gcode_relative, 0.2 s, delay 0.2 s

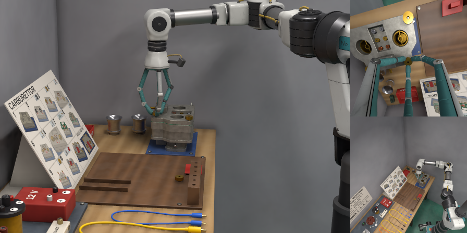R 252 -652 124, 0 0 -100, 97 23 0, 18, tips 0 -16 199, 12 7 199, -15 7 199. Base. Camera 1109 966 644, -48 -83 -28, -87 49 2

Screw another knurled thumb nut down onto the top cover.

G91 G1 X0.7 Y-0.5 Z1.9 A-0.5 B-0.2 C18.4 S22.1
M100 (thumb) 0.0 -3.6 0.1
M100 (index) 1.2 1.1 0.0
M100 (middle) -2.3 1.0 -0.7
